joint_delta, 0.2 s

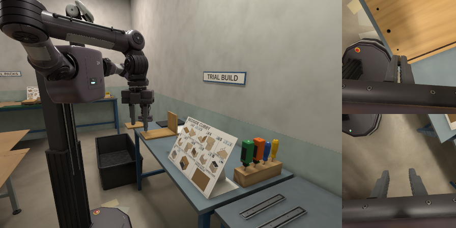R joints 129 57 -125 112 -82 18 49, 443 -289 368, 0 0 -100, 100 0 0, 36. L joints 69 89 -114 107 -46 -12 13, 286 441 80, 0 0 -100, 100 0 0, 4. Torso joints 876. Base. Camera 620 -910 556, -9 97 -24, 100 9 0

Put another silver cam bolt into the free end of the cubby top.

R499499500498501500499500 L479485488481534501494496 B500500500
